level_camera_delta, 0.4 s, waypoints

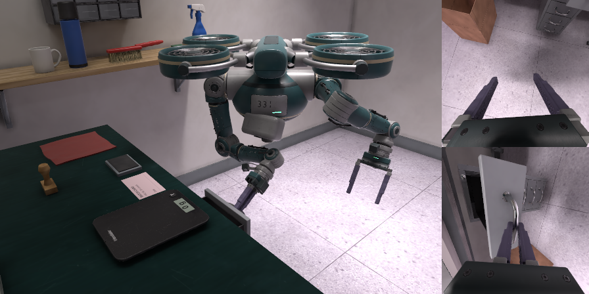R 33 682 963, -61 57 -55, 47 82 32, 11. L 446 627 950, -36 86 -36, -80 -9 59, 80. Camera 715, -1 42 91, 100 3 0

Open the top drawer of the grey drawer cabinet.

R502501500503499501525 L501500500
